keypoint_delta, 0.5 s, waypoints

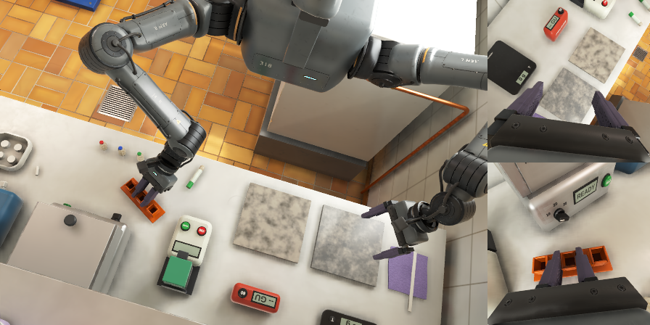R -171 1127 336, -53 67 -52, -70 -1 71, 28. L 434 920 198, -45 89 -11, -14 6 99, 94. Base. Camera 2036, 11 92 38, 99 -12 0

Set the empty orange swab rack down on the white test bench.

R503495503508500492491500509 B500500500
